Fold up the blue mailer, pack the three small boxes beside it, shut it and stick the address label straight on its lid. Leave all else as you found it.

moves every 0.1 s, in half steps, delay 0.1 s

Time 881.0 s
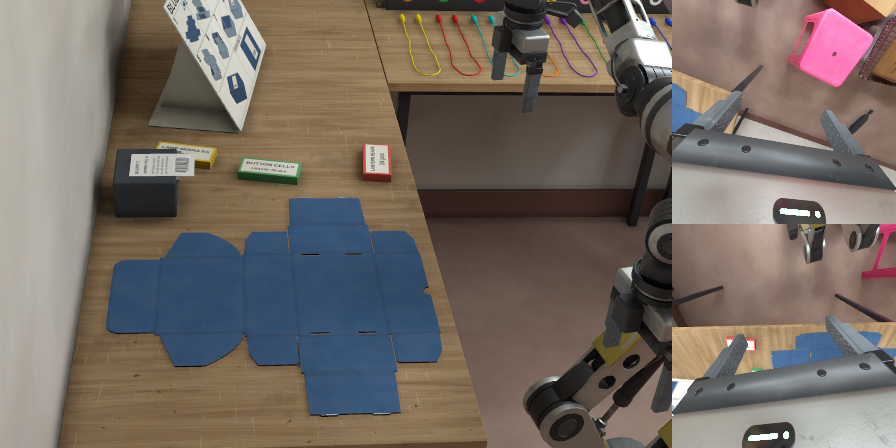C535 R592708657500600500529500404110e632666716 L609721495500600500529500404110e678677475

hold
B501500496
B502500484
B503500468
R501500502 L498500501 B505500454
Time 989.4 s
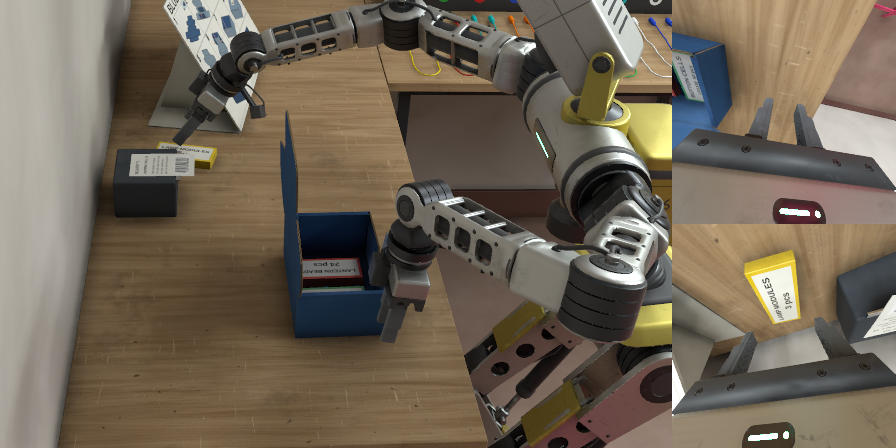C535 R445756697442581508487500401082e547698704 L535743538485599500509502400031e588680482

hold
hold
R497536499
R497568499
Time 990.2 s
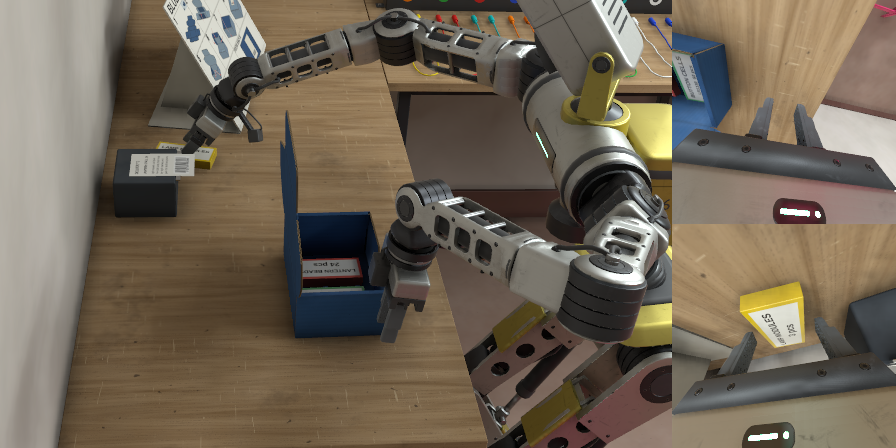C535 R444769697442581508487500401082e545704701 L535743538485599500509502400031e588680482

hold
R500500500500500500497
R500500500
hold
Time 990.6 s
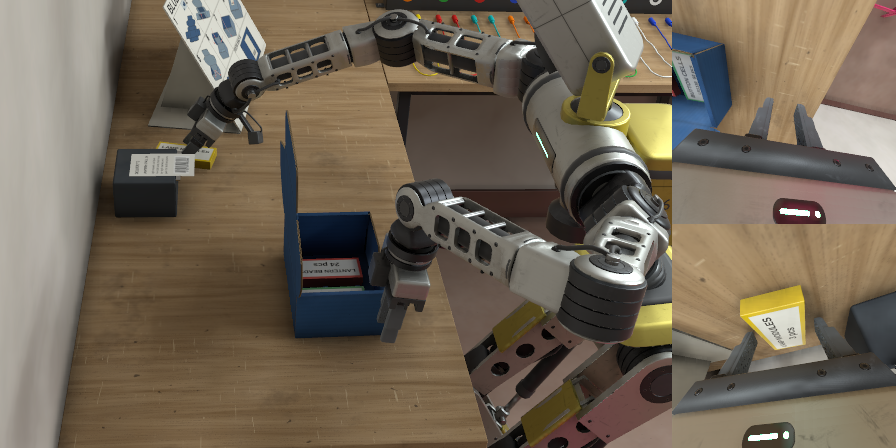C535 R444770697442581508487500401079e545705701 L535743538485599500509502400031e588680482

R500500500500500500497
hold
R500500500500500500497
hold
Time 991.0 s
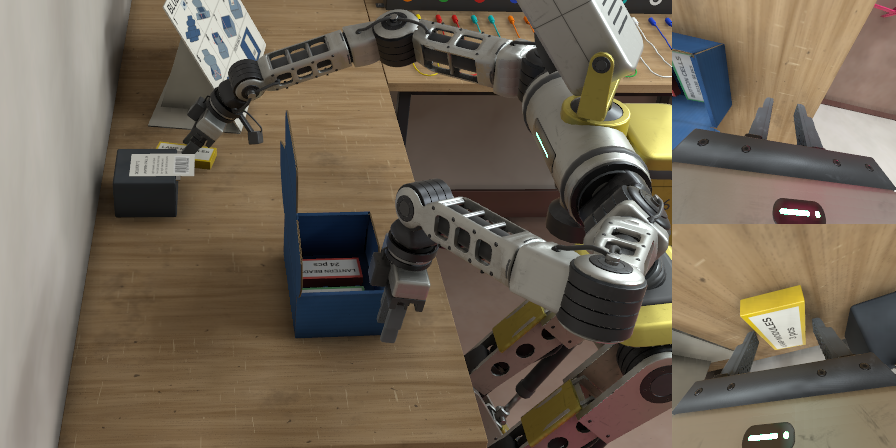C535 R444770697442581508487500401073e545705701 L535743538485599500509502400031e588680482

R500500500500500500497
hold
R500500500500500500497
hold
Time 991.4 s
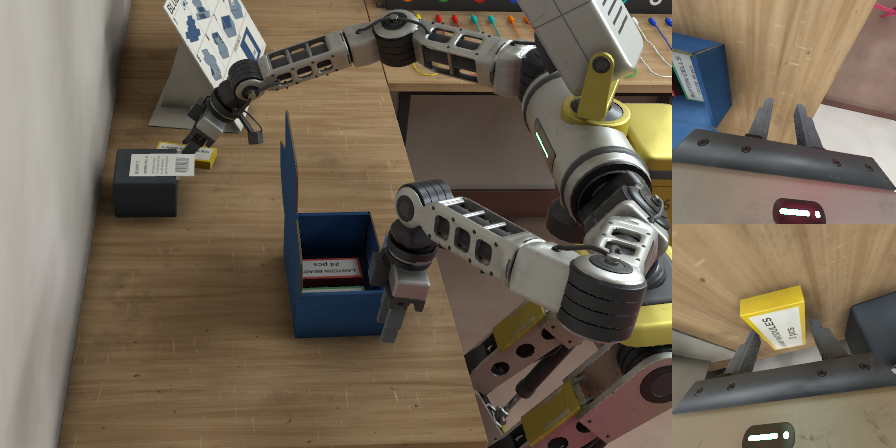C535 R444770697442581508487500401067e545705701 L535743538485599500509502400031e588680482

R500500500500500500497
hold
R500500500500500500497
hold
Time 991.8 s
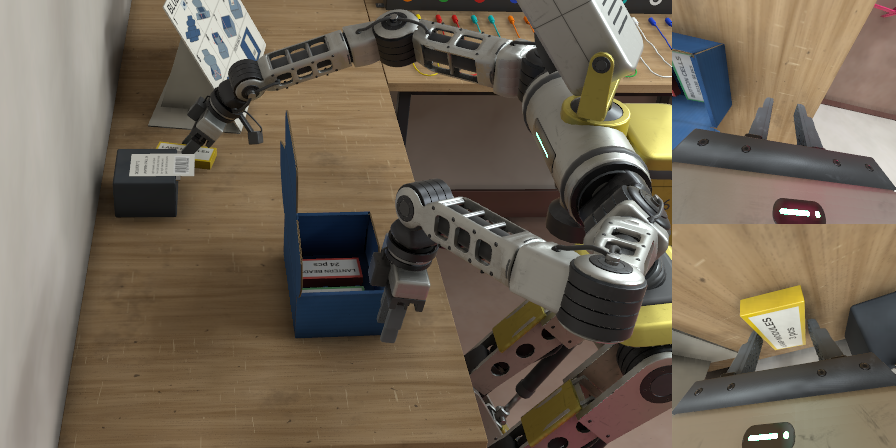C535 R444770697442581508487500401061e545705701 L535743538485599500509502400031e588680482

R500500500500500500497
hold
R500500500500500500497
hold
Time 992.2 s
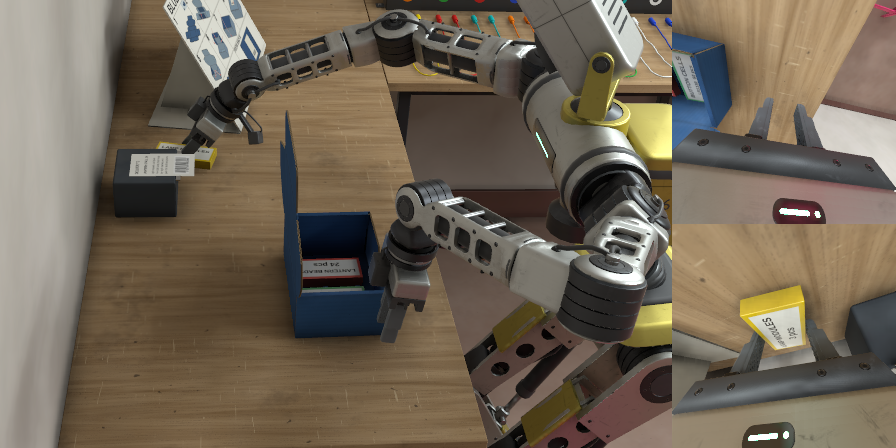C535 R444770697442581508487500401055e545705701 L535743538485599500509502400031e588680482

R500500500500500500497
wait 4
R507474496
R519450489499500498500
R550452474500498496500e532454539
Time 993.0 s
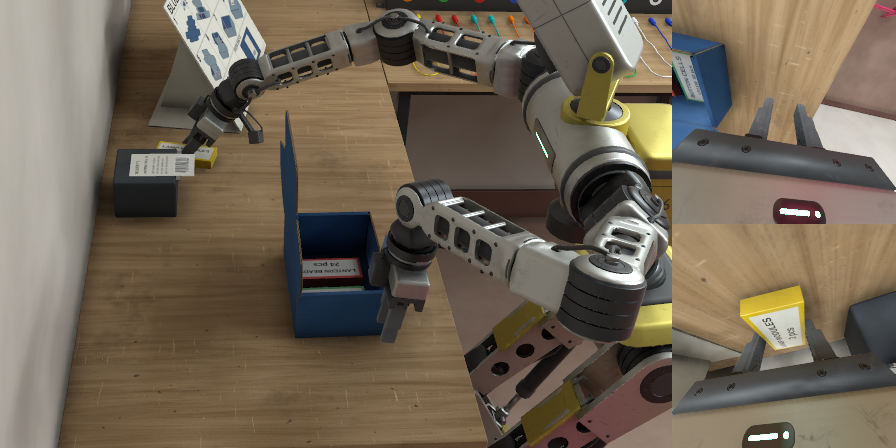C535 R445768696442581508487500401054e546703702 L535743538485599500509502400031e588680482

R582470458501494490500
R595478448502494487500
R594478444504494486500
R591478441505494485500
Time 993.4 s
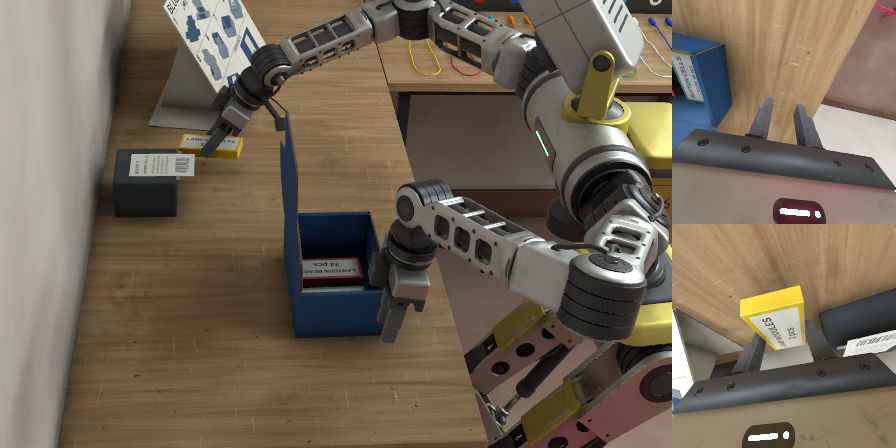C535 R460759688446584507490501401054e554695712 L535743538485599500509502400031e588680482

R590478439505496485500
R589478438504496484500
R587476434503494485500e507476500
R584474429504494486500
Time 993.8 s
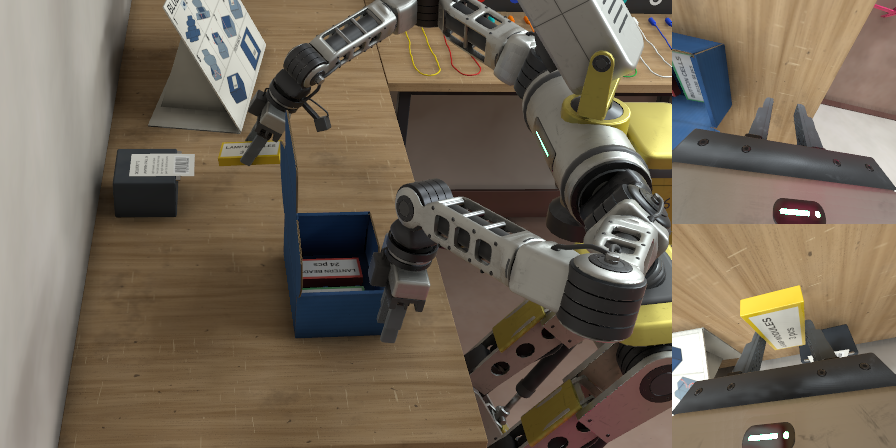C535 R480754675455589508494506400054e559690716 L535743538485599500509502400031e588680482

R582474426502494487500
R578474423500494488500
R574474421499494489500
R569474415498494492500
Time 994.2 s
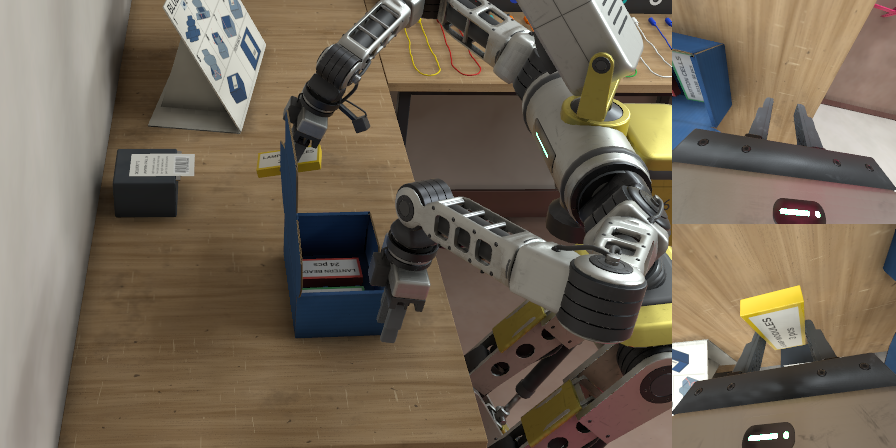C535 R498748659463592508499508400054e558685714 L535743538485599500509502400031e588680482

R562474411497496495500e469468458
R555474406495494496500e466464448
R547476401494494497500
R536480399494494497500
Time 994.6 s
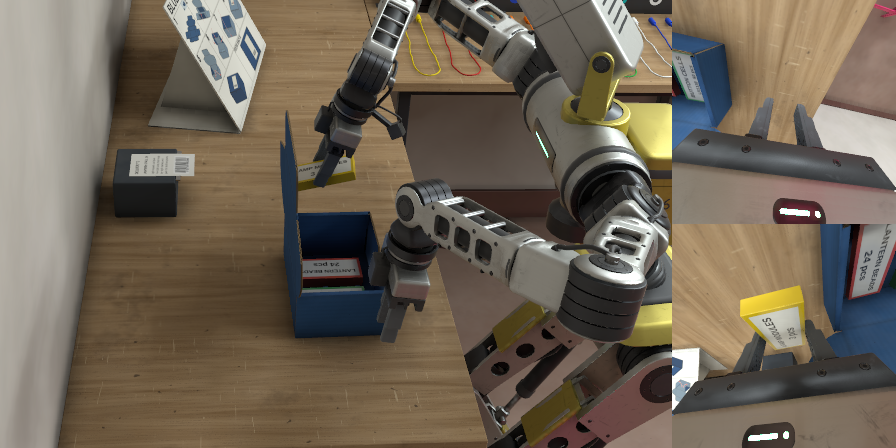C535 R512743640466594504504506400054e552679705 L535743538485599500509502400031e588680482

R527486395495494499500
R518490391495494499500
R509494391495494499500
R500500392496494498500e469494402
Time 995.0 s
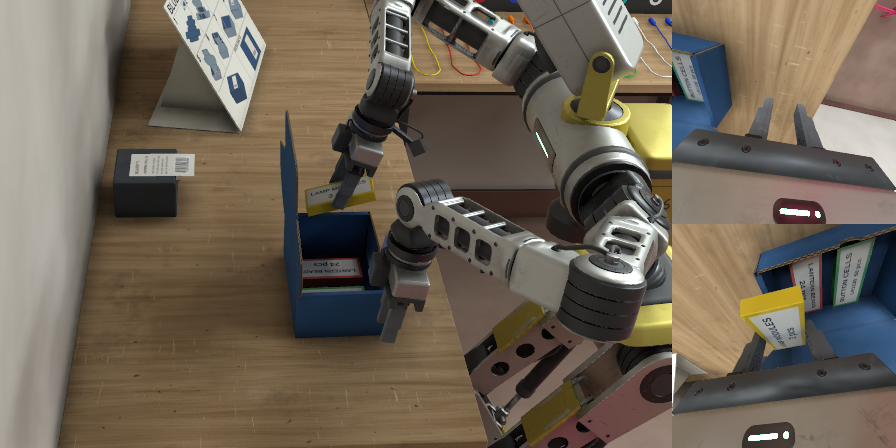C535 R518739616467594499508502400054e542675687 L535743538485599500509502400031e588680482

R493504398498494497500e476498405
R494504437498496497500e487502445
R498502480
hold
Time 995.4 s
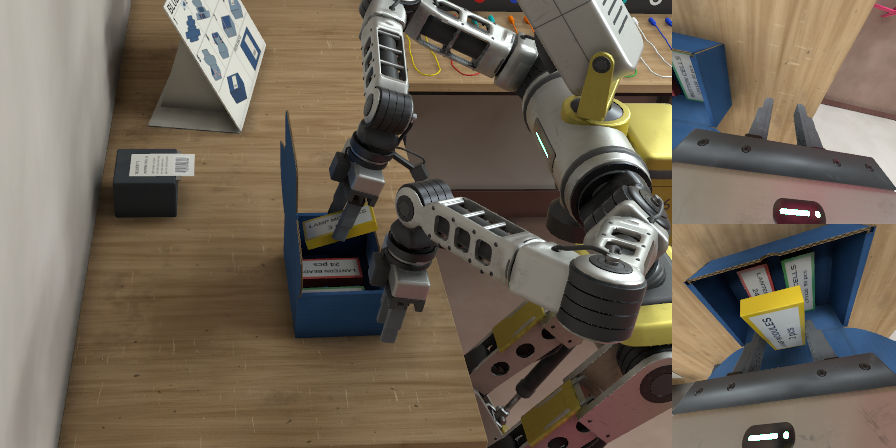C535 R518739596470595497512500401054e537674669 L535743538485599500509502400031e588680482

hold
hold
hold
hold
R493536500
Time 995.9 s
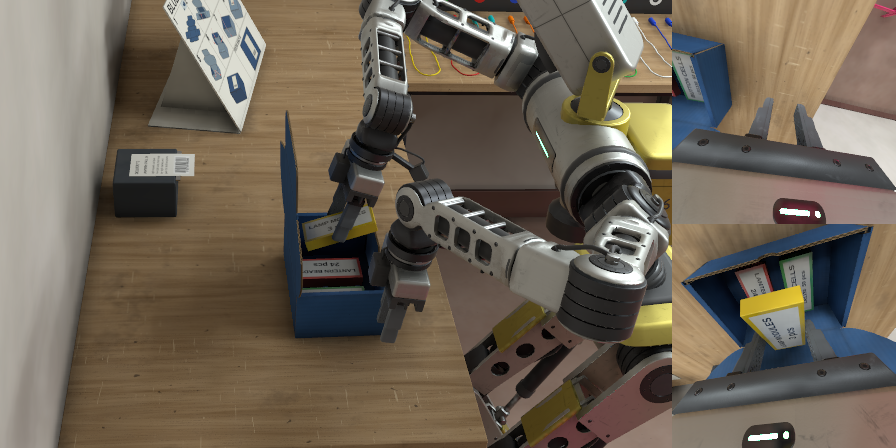C535 R518739596470595496512500401054e537674669 L535743538485599500509502400031e588680482

R486572499
R488584500
R496576500
R500556500
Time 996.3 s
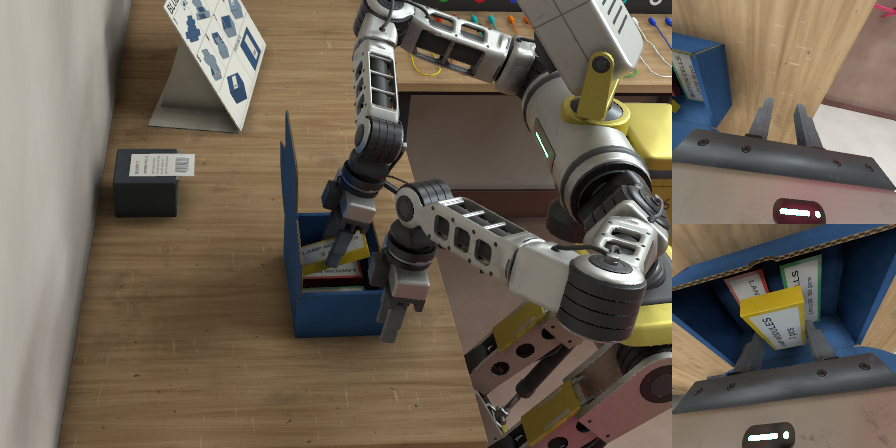C535 R516754596470595496512500401054e535681668 L535743538485599500509502400031e588680482

R500538500
R500532500
R502528499500500500512
R500520500
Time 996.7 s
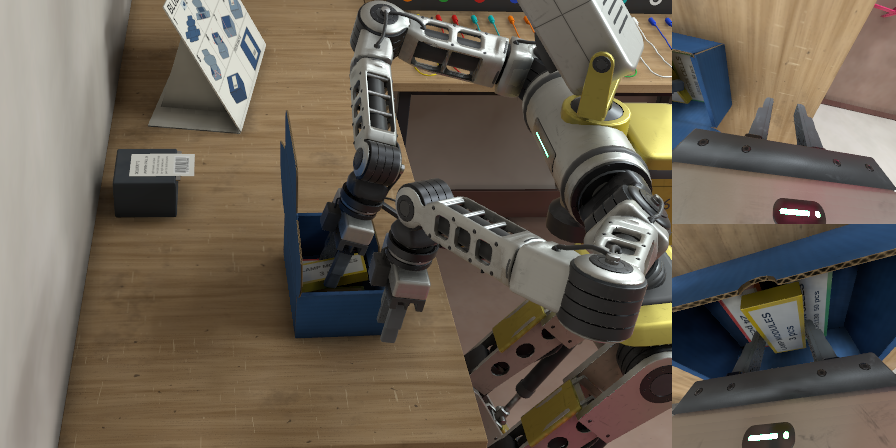C535 R516763596470595496512500401055e533686666 L535743538485599500509502400031e588680482

hold
hold
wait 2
R503456501 L469474518506512499536
R504416502 L438450536514524497500
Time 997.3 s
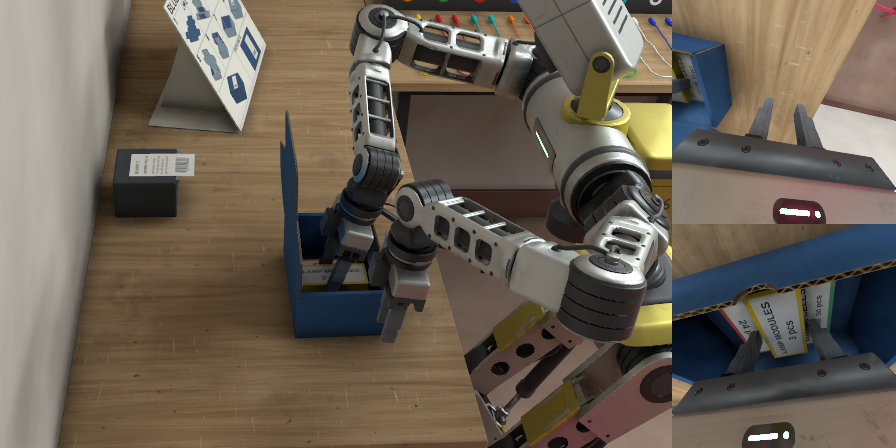C535 R516765596470595496512500401066e533688666 L535743538485599500509502400031e588680482

R500406512499496498500 L427442542516528496500
R495416524497492495500 L429444541516530496500
R487424542495486491500 L429442541518530495500e449480540
R482432557493480488500 L430442542518528495500
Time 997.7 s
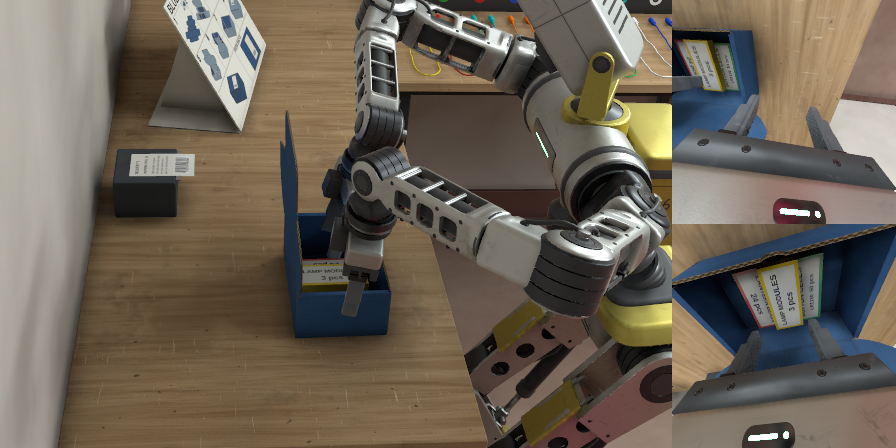C535 R515746599471596494515498401066e536679672 L521731546490598514489513401067e578676488

R481434564492478486500 L428444543517528497500
R481434564492478486500e532494572 L432452539515526498500
R478436563492478486500e530496561 L458472524509516500500
R476436562492476486500 L486490508
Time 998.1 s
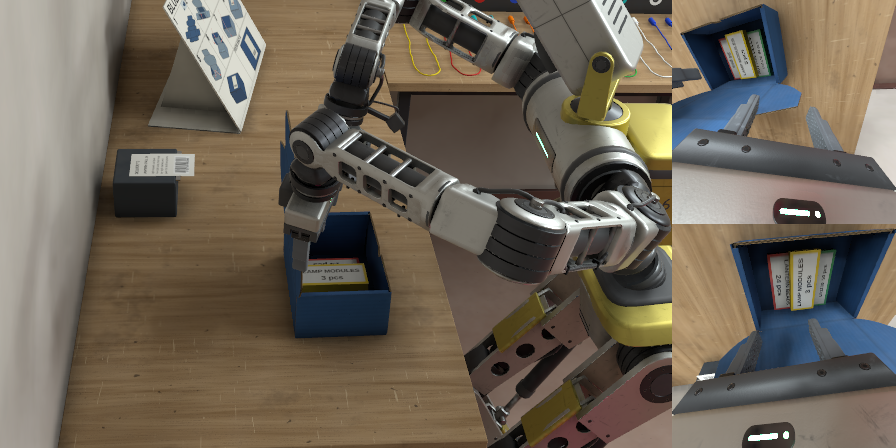C535 R512731612482597485530490405066e542677689 L505719556498596528469526409067e566673500

R470440564492476486500
R457450562490476487500 L499500498500500500500
R440476553489474485500
R431500540490474487500
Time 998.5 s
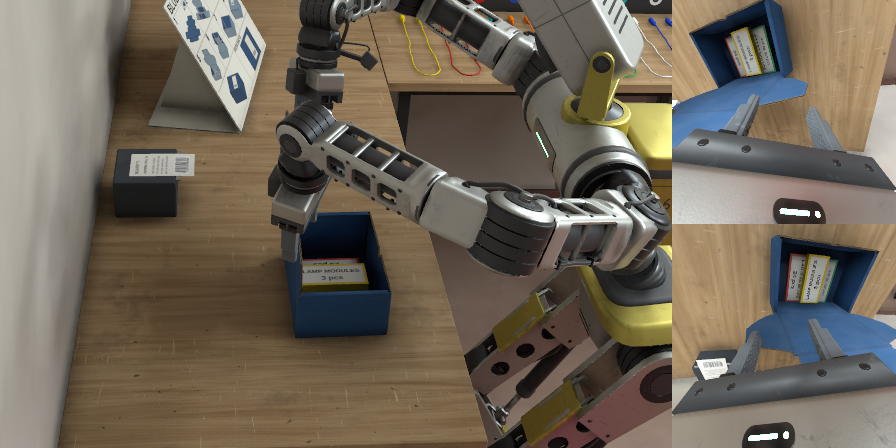C535 R504717626496597475545480413066e547679698 L504717557499596529466527410067e564673501

R454508520493484492500
R485504506499494498500
hold
hold
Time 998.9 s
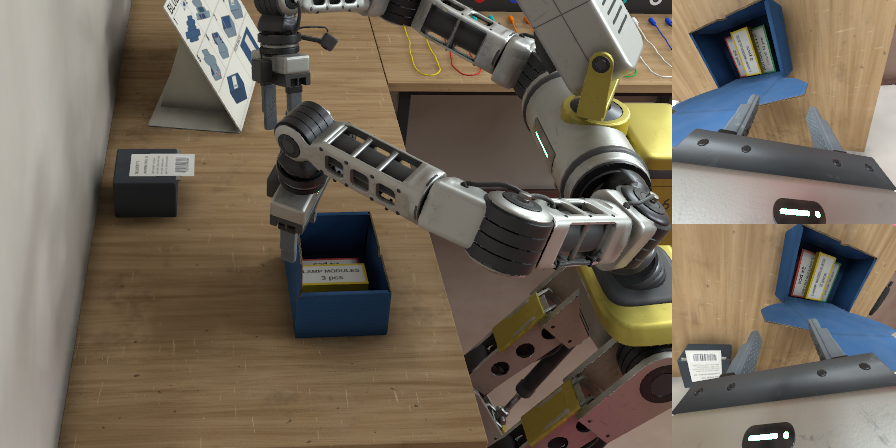C535 R495717632507595470554472420066e543682695 L503717557499596529466527410067e564673501

hold
hold
hold
R500520493 L500522504
R501542486 L500542512
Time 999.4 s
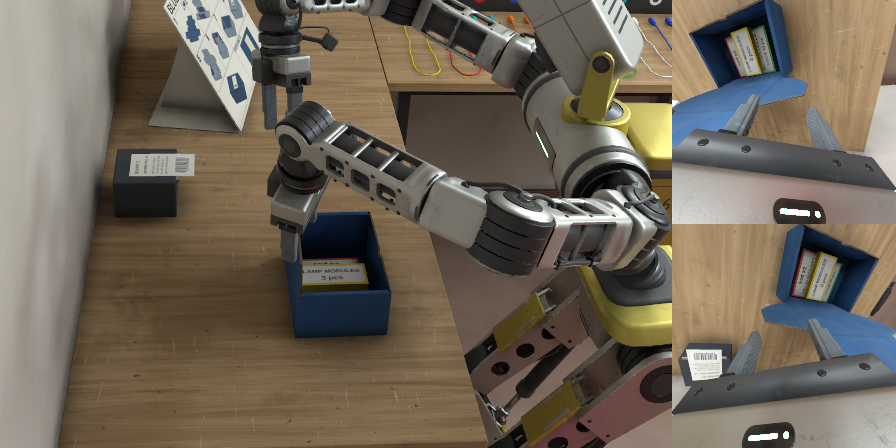C535 R495718632506596471554473420066e544682695 L503717557499596529466527410067e564673501

R502550483 L498550513
R501544486e497512499 L500544512
R501528490 L501528506
hold
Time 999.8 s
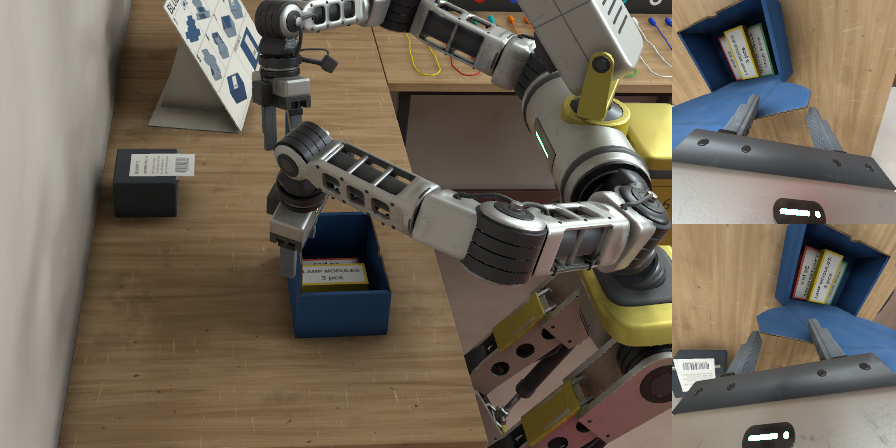C535 R495727628506596471554473420066e543685694 L503727559499596529466527410067e562677501

L500500500501498502500
R501500502500498500479 L500500500501498502478
L500500500500500500500
hold
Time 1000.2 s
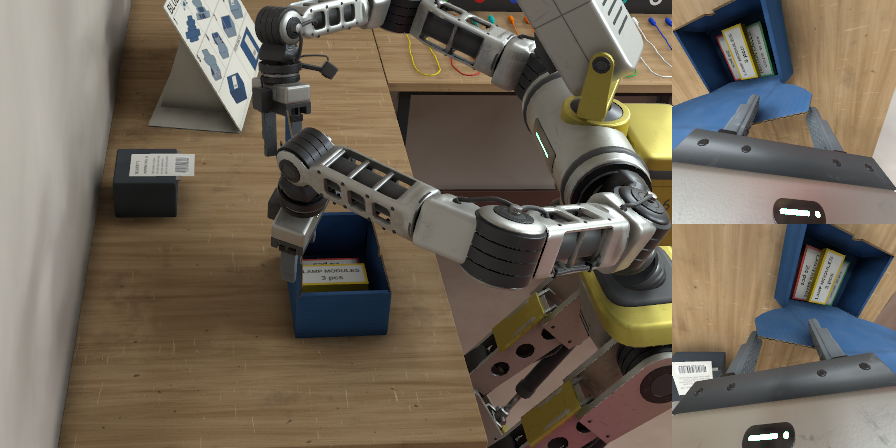C535 R495728628506596471554473421064e542685694 L503728559498596530467527410065e563677500

hold
R500500500499504503481 L503500501498498501481
R513498502500514509500 L513500502495486507500e519480489
R527498503504524516490 L527498503492476514490e530474480
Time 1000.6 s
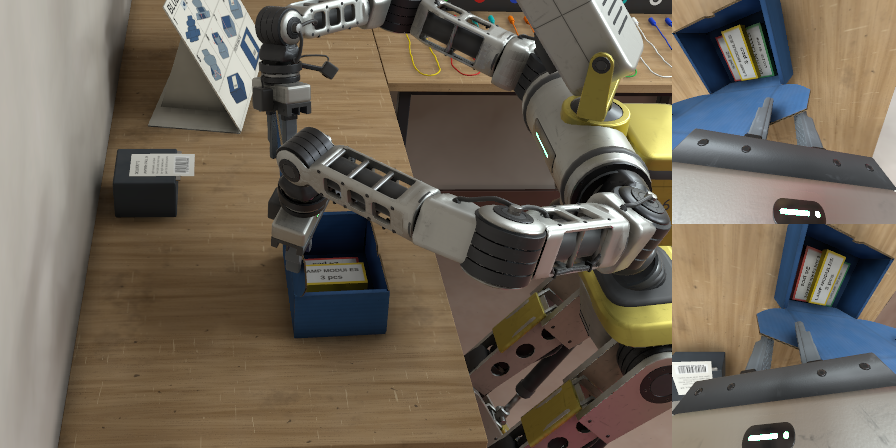C535 R495728628505596471554473420027e543685695 L504728560498596529467527409026e563677501

R536500502515522514490 L533500506483478510490e520470495
R535500501526518508490 L534500508473482501491
R535500489531514501491 L533500521469486495491
R534502483531514494494 L529502527471486489493
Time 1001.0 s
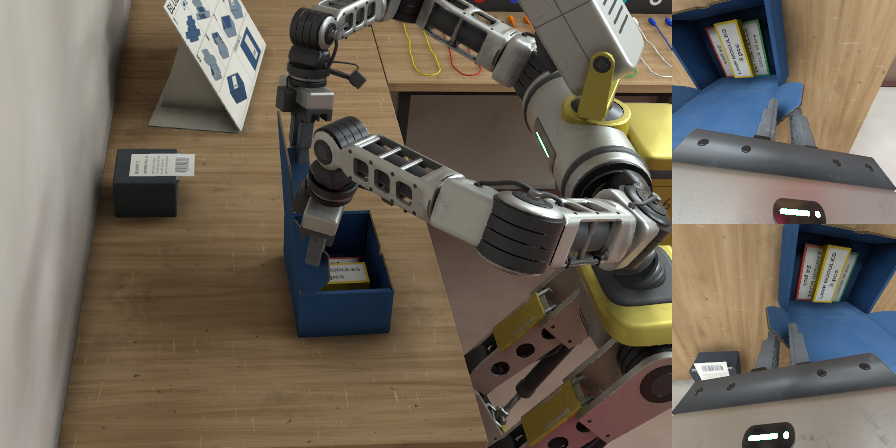C535 R503728627492598481544486411013e546681698 L510728562488598517479514403014e566670500

R527500475521522493495 L520500530482478489495
R516500472510532497495 L509502527492468493500
R509500479504538500500 L504502523496464498500
R504500484503538501500 L500502521497462499500
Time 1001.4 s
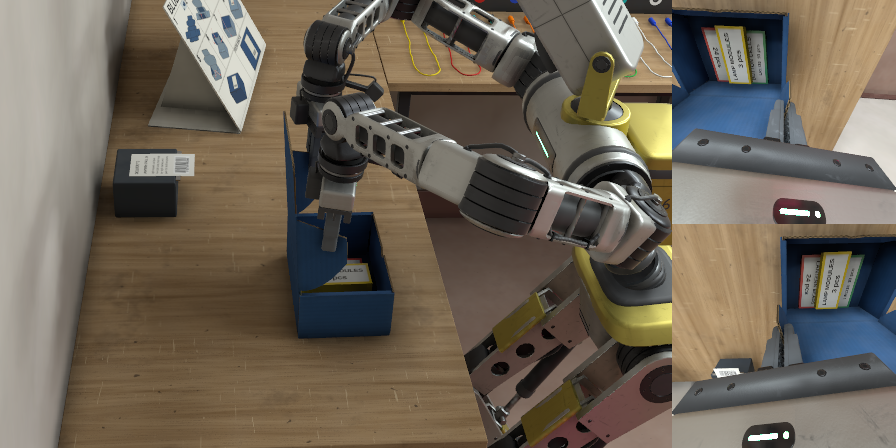C535 R508728622494600497529499404003e542676689 L515728568493600501496501400003e562665510

R503500485502538499500 L498502517499462498500
R501500486500534500500 L497500515499466498500
R500500491500520500500 L499502510500480500500
R501502497498508501500 L502502503501494502500e505492504
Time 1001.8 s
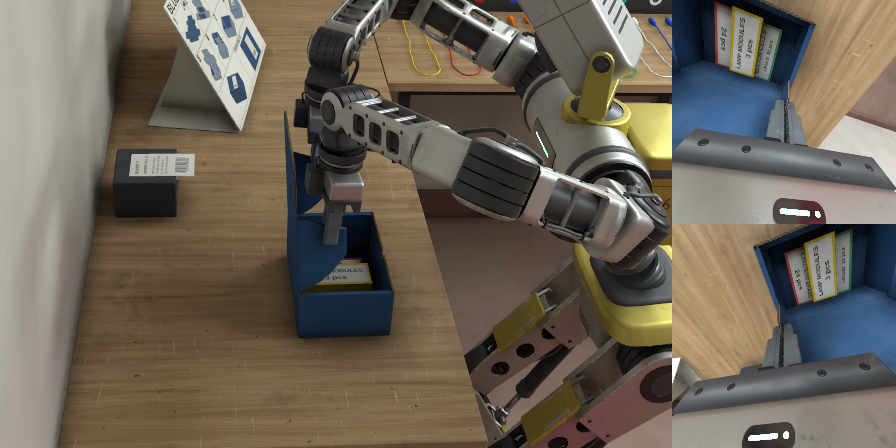C535 R509728619493600500501500400002e541675685 L515728572493600497523499403003e560663515

R511506499498502513500e511490515 L511508503499500514500
R520514502497500527500e518486527 L520514502497500527500
R524518502496500532500 L524518502496500532500
R523520503496500532500 L523520503497500534500
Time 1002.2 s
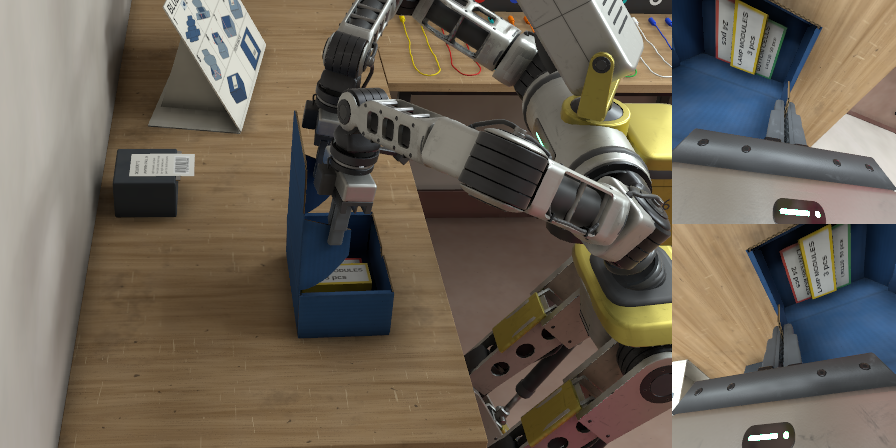C535 R511729619482598499498499400002e543673688 L517729572482598496526501404003e563659514

R521522504496500532500 L523522503497500534500
R520522502497498532500 L520522502496502532500
R517522506500492528500 L518522499493508527500
R512522509503484526500 L515522494491516524500
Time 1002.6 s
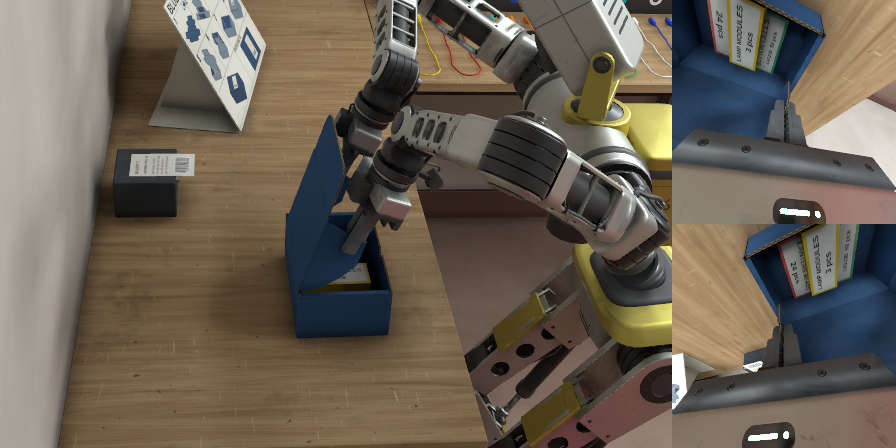C535 R516733619457590496499496400003e546672692 L522734573457590493525505403003e567655514

R509522511507480524500 L513520490487520521500
R507518512508478518500 L511518491487520517500
R505512509508486509500 L506510494491514508500
hold
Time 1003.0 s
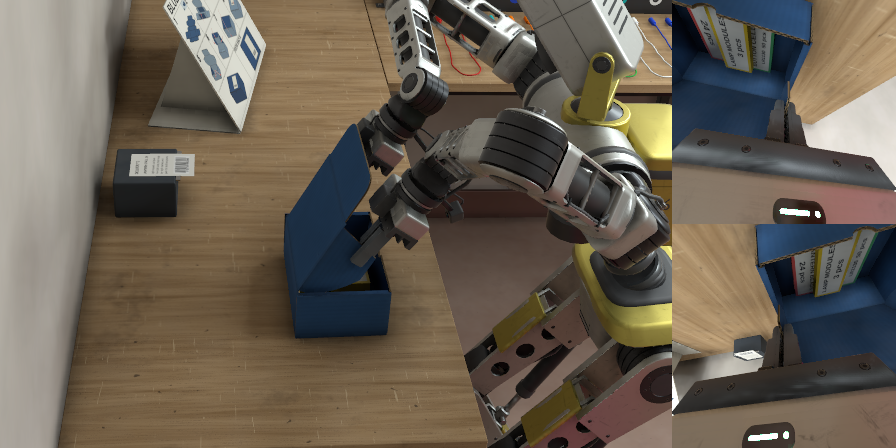C535 R519737621441581492514501401003e547673695 L525737572441581493511499401003e567654516

hold
hold
L498502501500500500515
hold
